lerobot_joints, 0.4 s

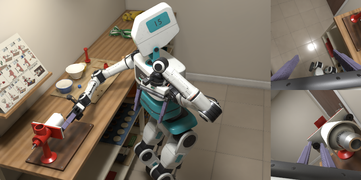R joints 62 27 -69 89 3 -15 -69, 670 55 175, 72 69 -2, 43 -47 -77, 31. L joints 165 74 -108 118 -57 115 -101, 297 345 323, 30 0 -96, 48 -86 15, 128. Torso joints 321. Base. Camera 809 1389 1264, -33 -76 -56, -89 44 -7
{"right_j1.pos": 61.7, "right_j2.pos": 26.7, "right_j3.pos": -69.3, "right_j4.pos": 89.4, "right_j5.pos": 3.2, "right_j6.pos": -14.9, "right_j7.pos": -69.0, "right_grip.pos": 25, "left_j1.pos": 164.7, "left_j2.pos": 74.3, "left_j3.pos": -107.7, "left_j4.pos": 118.3, "left_j5.pos": -57.3, "left_j6.pos": 115.5, "left_j7.pos": -100.6, "left_grip.pos": 100, "t1.pos": 320.9, "forward.pos": 0.0, "left.pos": 0.0, "turn_left.pos": 0.0}

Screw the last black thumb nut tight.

{"right_j1.pos": 68.6, "right_j2.pos": 28.4, "right_j3.pos": -79.0, "right_j4.pos": 89.5, "right_j5.pos": -15.0, "right_j6.pos": -15.4, "right_j7.pos": -90.6, "right_grip.pos": 25, "left_j1.pos": 164.7, "left_j2.pos": 74.2, "left_j3.pos": -107.6, "left_j4.pos": 118.1, "left_j5.pos": -57.2, "left_j6.pos": 115.6, "left_j7.pos": -100.6, "left_grip.pos": 100, "t1.pos": 320.0, "forward.pos": 0.0, "left.pos": 0.0, "turn_left.pos": 0.0}
